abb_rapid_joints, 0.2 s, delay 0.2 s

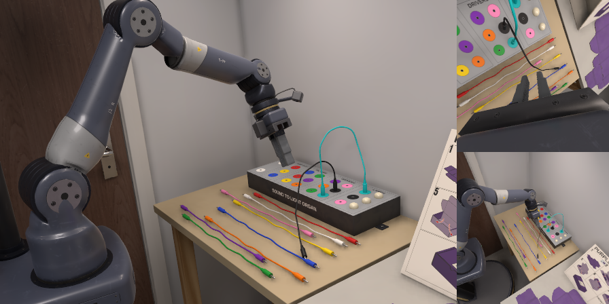R joints -13 42 71 -27 67 26, 592 31 166, 12 -40 -91, -6 -91 40, 19. Torso joints 535. Base. Camera 61 -956 554, 34 89 -30, 91 -39 -11
MoveAbsJ [-13.4,42.1,71.4,-27.1,67.3,26.2], vmax, fine, tool0;
g_MoveTo 19.1;
Set_torso [535.1];
Set_base [0.0,0.0,0.0];

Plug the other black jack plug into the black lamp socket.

MoveAbsJ [-7.7,42.5,72.8,-27.2,72.7,-3.7], vmax, fine, tool0;
